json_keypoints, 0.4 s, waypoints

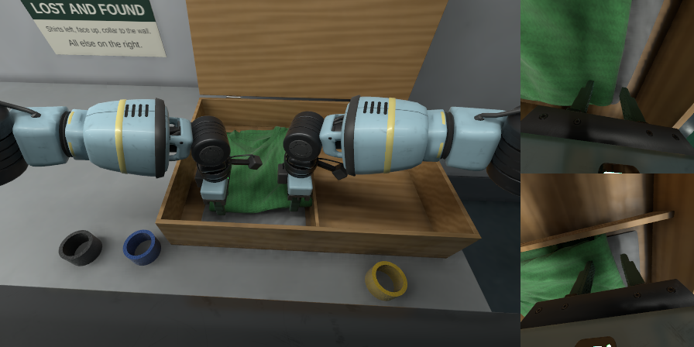R 477 -64 74, 0 0 -100, -100 -1 0, 47. L 460 114 70, 0 0 -100, -100 0 0, 47. Base. Head 3 52. Camera 144 4 587, 62 3 -78, 5 -100 0
{"right": {"points": [477.1, -63.7, 193.5, 510.7, -63.6, 73.6, 443.6, -64.3, 73.5]}, "left": {"points": [459.8, 113.8, 189.8, 426.4, 114.2, 69.8, 493.7, 114.4, 69.9]}, "base": [0.0, 0.0, 0.000], "head": [0.050, 0.900]}

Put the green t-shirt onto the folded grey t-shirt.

{"right": {"points": [476.5, -63.8, 183.0, 510.4, -63.6, 63.1, 443.3, -64.3, 62.9]}, "left": {"points": [459.3, 114.5, 181.7, 426.4, 114.1, 61.5, 493.8, 114.4, 61.9]}, "base": [0.1, 0.0, 0.000]}
